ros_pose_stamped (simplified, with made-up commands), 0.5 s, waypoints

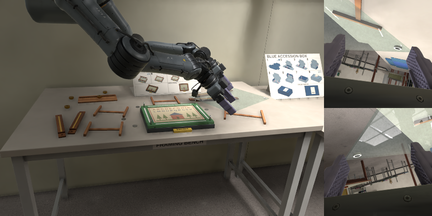R 659 -106 126, 72 -8 -69, 24 96 13, 94. L 723 168 127, 68 -25 -69, 22 97 -14, 94. Base. Camera 347 -1058 485, 3 93 -37, 100 -2 3
right_pose: {position: {x: 0.6587, y: -0.1064, z: 0.1261}, orientation: {x: 0.137, y: 0.909, z: 0.014, w: 0.394}}
right_gripper: {position: 0.0940}
left_pose: {position: {x: 0.7231, y: 0.1685, z: 0.1268}, orientation: {x: 0.074, y: 0.916, z: -0.106, w: 0.380}}
left_gripper: {position: 0.0940}
base: {forward: 0.0000, left: 0.0000, turn_left: 0.000}

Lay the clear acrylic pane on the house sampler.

right_pose: {position: {x: 0.5849, y: -0.0972, z: 0.1203}, orientation: {x: 0.185, y: 0.900, z: -0.002, w: 0.393}}
left_pose: {position: {x: 0.6767, y: 0.1560, z: 0.1202}, orientation: {x: 0.129, y: 0.909, z: -0.134, w: 0.372}}
base: {forward: 0.0001, left: -0.0002, turn_left: 0.000}
